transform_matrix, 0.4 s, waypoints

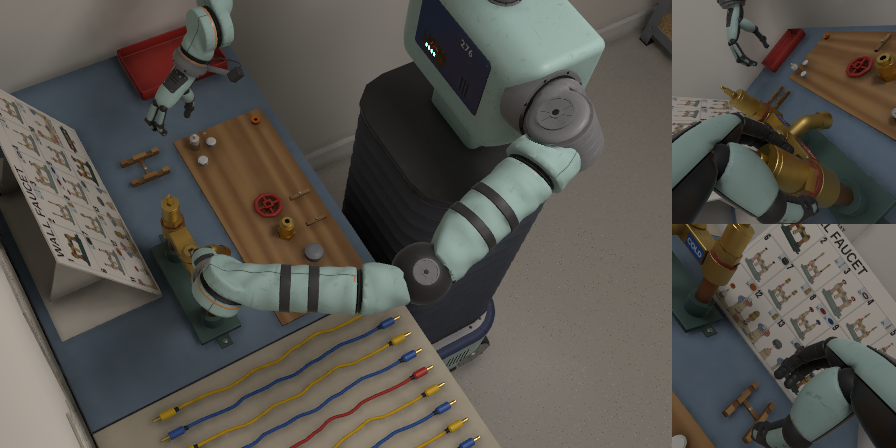R 475 -252 145, 1 1 -100, 98 19 1, 45, tips 12 10 104, 21 68 105, 5 68 105. L 563 83 150, 0 0 -100, 6 100 0, 44, tips 14 -11 104, 21 -68 106, 5 -68 105. Base. Camera 813 695 1458, -32 -40 -86, -86 50 9
right matrix: -0.185 0.983 0.005 0.475 0.983 0.185 0.005 -0.252 0.004 0.006 -1.000 0.145; gripper: 0.045; thumb: 0.012 0.010 0.104; index: 0.021 0.068 0.105; middle: 0.005 0.068 0.105
left matrix: -0.998 0.063 0.003 0.563 0.063 0.998 0.002 0.083 -0.003 0.003 -1.000 0.150; gripper: 0.044; thumb: 0.014 -0.011 0.104; index: 0.021 -0.068 0.106; middle: 0.005 -0.068 0.105
base: 0.000 0.000 0.000

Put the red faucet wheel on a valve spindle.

right matrix: -0.185 0.983 0.006 0.475 0.983 0.185 0.005 -0.252 0.004 0.007 -1.000 0.145
left matrix: -0.999 0.054 0.003 0.560 0.054 0.999 0.002 0.082 -0.003 0.003 -1.000 0.206; gripper: 0.056; thumb: 0.013 -0.003 0.104; index: 0.020 -0.076 0.106; middle: 0.005 -0.076 0.105
